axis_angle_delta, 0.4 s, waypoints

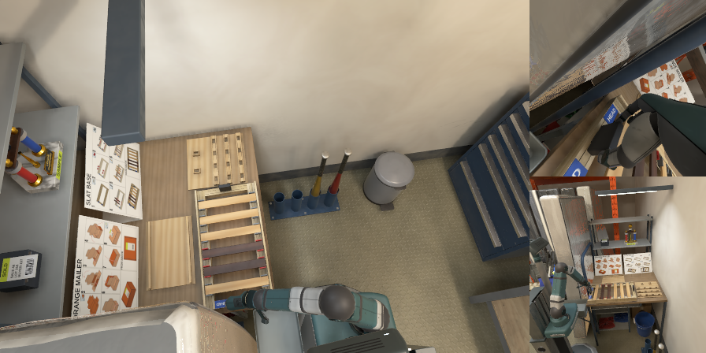R 203 487 86, 24 0 -97, -2 100 -1, 35, tips 15 12 125, 15 78 125, 6 45 63. Base. Camera 54 342 1640, 40 -3 -91, -14 -99 -3

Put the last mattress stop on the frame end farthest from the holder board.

position: 0.0 0.0 0.0; rotation: -0.21 -0.90 -0.40 0.8; gripper: 3.8; thumb: 0.0 -0.4 0.0; index: 0.0 0.3 0.0; middle: 0.0 -0.1 0.0
base: 0.1 0.0 0.0
